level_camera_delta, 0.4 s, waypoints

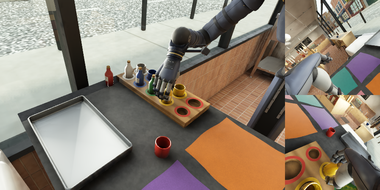R 121 414 563, 1 100 0, -47 1 -88, 46, tips 14 16 124, 21 78 125, 3 77 125, -13 77 122, -27 79 109. L 426 157 180, -37 91 -20, 79 42 44, 96, tips 15 12 123, 21 -106 124, 4 -106 125, -13 -107 122, -28 -104 102. Base. Camera 479, 3 60 80, 100 -4 0

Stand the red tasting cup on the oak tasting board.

R500497500500500500502t500499500i500501500m500501500r500503500l500501500 L500500500 B500500500
